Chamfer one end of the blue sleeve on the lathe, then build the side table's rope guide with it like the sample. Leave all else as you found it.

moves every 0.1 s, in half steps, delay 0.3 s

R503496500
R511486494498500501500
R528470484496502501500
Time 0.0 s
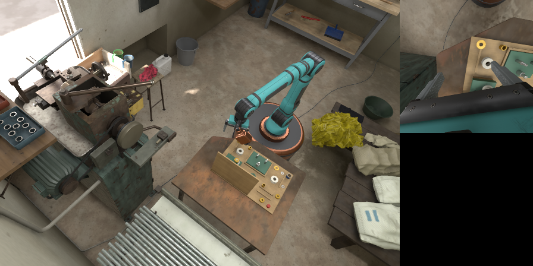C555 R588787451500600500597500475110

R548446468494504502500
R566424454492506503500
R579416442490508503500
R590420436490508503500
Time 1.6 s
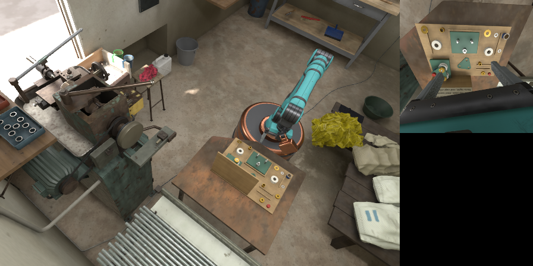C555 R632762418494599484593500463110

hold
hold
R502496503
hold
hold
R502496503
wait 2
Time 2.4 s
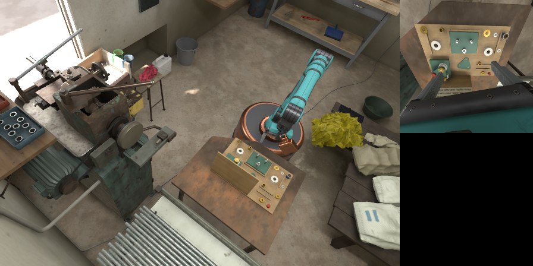C555 R632762418494598484593500463110

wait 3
R512506496504494502460
R524516492508486501460
R539530485517478502460
R548538481521474501460
R556544477524470502466
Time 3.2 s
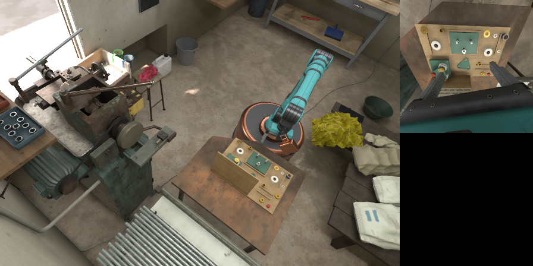C555 R633762418494599485594501465093

R557548476527466502500
R557548476527466502500
R559548475527466502500
R560548476526466500500
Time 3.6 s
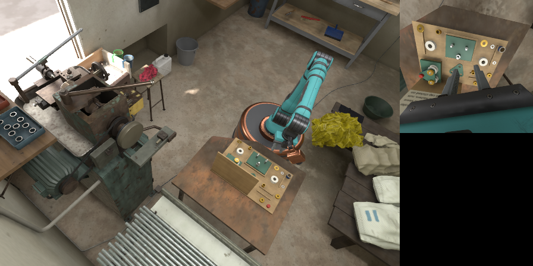C555 R641770414494600497598505482035

R560546476524466502500
R559546478524466502500
R559546475525468503500
R559548475527468502500
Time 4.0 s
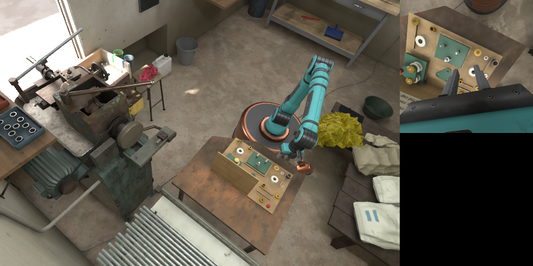C555 R652779409492599512600508505035

R558548473527466502500
R557548476526466500500
R557548476526466500500
R554554478525468503500
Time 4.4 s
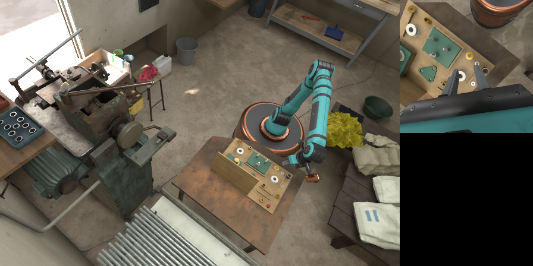C555 R662788405486596526596507526035

R550558479524470504500
R533560487518474504500
R518556494512482503500
R506536501507490502500
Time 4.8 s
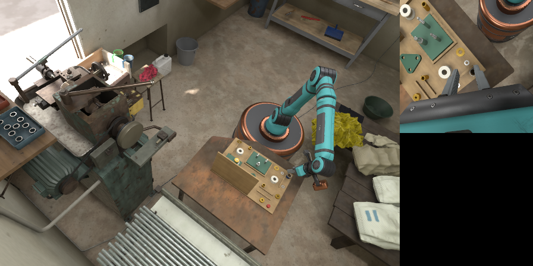C555 R673799400477590538587502549035

hold
hold
hold
hold
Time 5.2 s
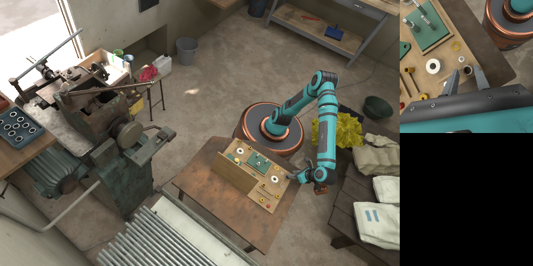C555 R675806399472587541583500556035

hold
hold
R498498501
hold
hold
R498498501
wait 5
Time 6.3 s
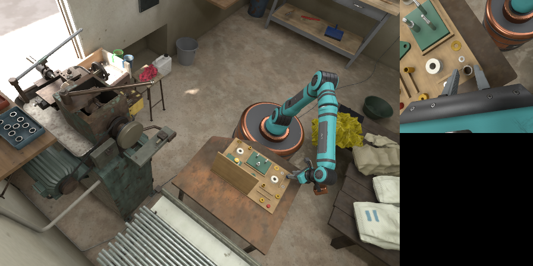C555 R675806399472587541583500556035

R501514502
R502530503
R501540502
R500538503
R500524503
hold
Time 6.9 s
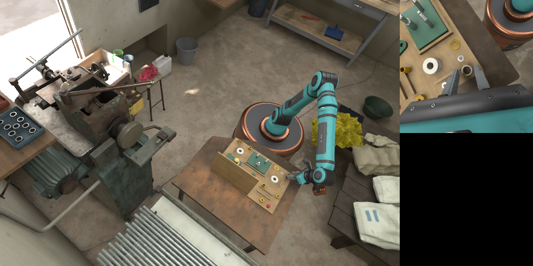C555 R675810399472587541583500556035

hold
hold
R500498500500500500465
hold
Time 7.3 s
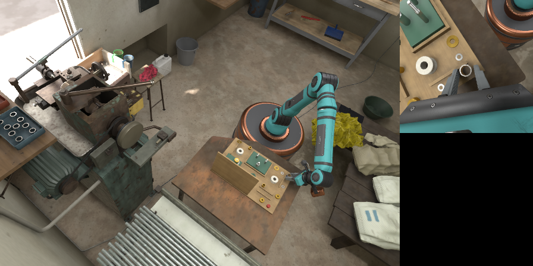C555 R675814399472587541583500556035

hold
R500498503
hold
hold
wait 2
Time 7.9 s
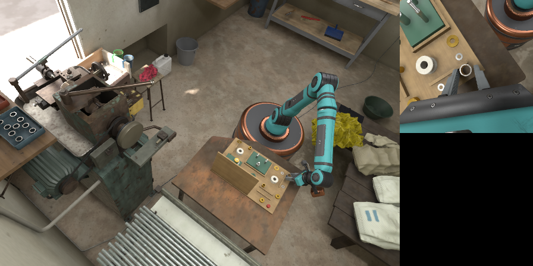C555 R675814399472587541583500556035

R500494503499500498500
R500474503498502497500
R498450504495504496500
R492424519488510494500
R484412538482514493500
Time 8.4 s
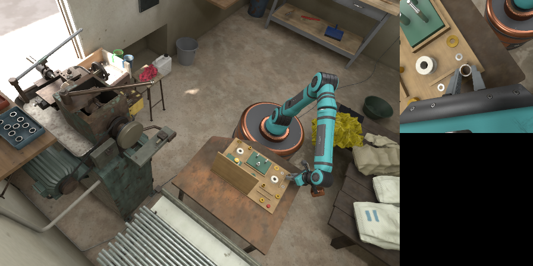C555 R675813399473587541583500556024

R469414564475518494500
R461426583474518495500
R455438595472518496500
R454442598472518496500
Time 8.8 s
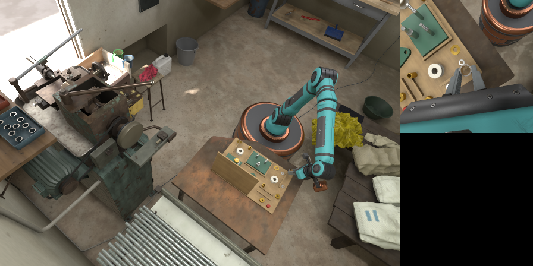C555 R673801403478591536586501551024

R453444599472518496500
R453442599472520496500
R453442599472520496500
R454442598472520496500
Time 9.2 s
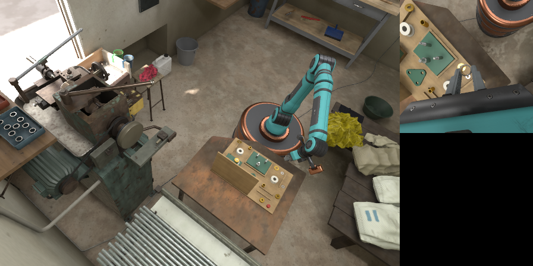C555 R666790419484596521592507540024

R454442598470518498500
R453442599470518498500
R454442601472518496500
R454442601472520496500
